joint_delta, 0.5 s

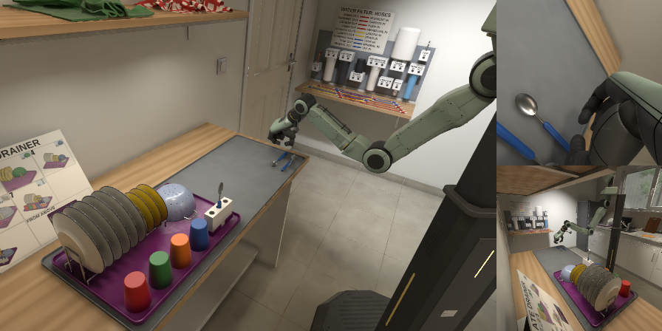R joints -50 26 90 -14 -84 -17, 525 448 86, 22 -32 -92, 55 82 -16, 9, tips 22 37 129, 24 76 131, 8 53 89, -13 49 79. Torso joints 696. Base. Camera -712 765 726, 85 -11 -52, -8 -99 9

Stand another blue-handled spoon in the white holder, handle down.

R523510486515499501501t500500500i500500500m500500499r500500500 B500500500
